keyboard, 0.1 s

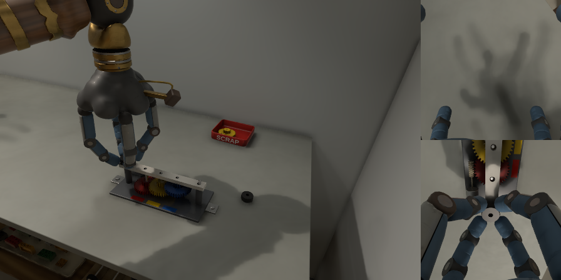R -157 298 436, 0 100 0, -89 0 -45, 22, tips 0 -21 180, 21 -1 179, 0 21 179, -21 -1 180. L -696 240 645, 63 69 -37, -20 -31 -93, 195, tips 0 110 179, 110 0 179, 0 -110 179, -110 0 179. Base. Camera 374, 3 50 87, 100 -6 0

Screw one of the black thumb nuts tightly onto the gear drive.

R> e9 x18 thumb 0 6 -5 index -9 0 -7 middle 0 -9 -6 ring 9 0 -7
